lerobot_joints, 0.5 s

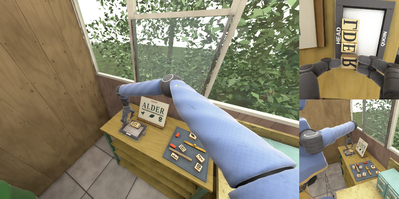R joints 91 -16 -118 56 -67 15 7, 810 295 909, 0 -1 -100, -93 36 0, 41, tips 0 -32 159, 15 32 160, -15 32 160. Torso joints 832. Camera 146 9 1664, 81 9 -58, 12 -99 0
{"j1.pos": 90.6, "j2.pos": -15.8, "j3.pos": -118.4, "j4.pos": 56.5, "j5.pos": -66.5, "j6.pos": 15.4, "j7.pos": 6.5, "grip.pos": 27, "thumb_x.pos": 0.0, "thumb_y.pos": -31.8, "thumb_z.pos": 158.9, "index_x.pos": 15.2, "index_y.pos": 32.1, "index_z.pos": 160.1, "middle_x.pos": -15.2, "middle_y.pos": 32.1, "middle_z.pos": 160.1, "t1.pos": 831.6}

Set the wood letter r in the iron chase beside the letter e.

{"j1.pos": 90.0, "j2.pos": -15.6, "j3.pos": -118.3, "j4.pos": 55.5, "j5.pos": -66.1, "j6.pos": 16.5, "j7.pos": 5.6, "grip.pos": 18, "thumb_x.pos": 0.0, "thumb_y.pos": -26.3, "thumb_z.pos": 156.8, "index_x.pos": 15.2, "index_y.pos": 27.7, "index_z.pos": 158.8, "middle_x.pos": -15.2, "middle_y.pos": 27.7, "middle_z.pos": 158.7, "t1.pos": 831.6}
